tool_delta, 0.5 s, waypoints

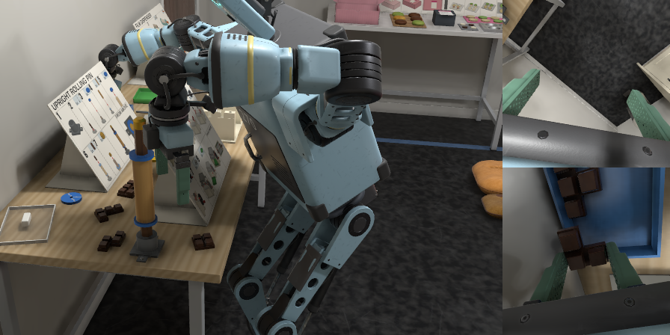R -534 825 2066, -28 96 3, 95 29 -12, 50. L -129 523 962, 0 100 0, 42 0 -91, 110. Base. Camera 887, 1 45 89, 100 -3 0

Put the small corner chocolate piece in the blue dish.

R500503513500500500494 L500500500 B500500500
